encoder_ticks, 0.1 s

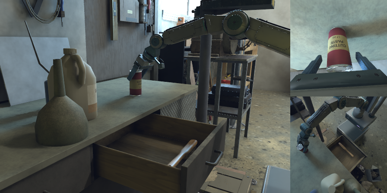R joints 6 62 11 46 -13 37 6, 888 -27 245, 59 -1 -81, 3 100 1, 96. Torso joints 196. Camera 210 1006 434, 50 -83 -23, -86 -52 1
2119,2749,2174,2572,1898,2470,2113,96,196

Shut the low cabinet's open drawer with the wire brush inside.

2128,2644,2162,2766,1897,2381,2137,93,196
